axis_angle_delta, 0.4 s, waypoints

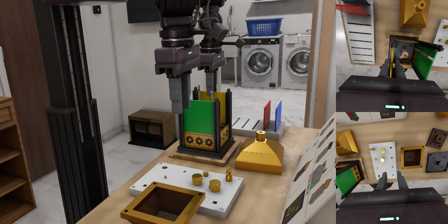R 492 -265 206, 0 0 -100, 0 -100 0, 28. L 434 73 155, 0 0 -100, 0 -100 0, 18. Base. Camera 758 -798 376, -47 83 -29, 88 47 -6

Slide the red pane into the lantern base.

right position: 0.0 0.0 0.0; rotation: -0.74 -0.64 -0.19 0.1
left position: 1.4 1.6 4.8; rotation: 0.01 0.00 1.00 7.3
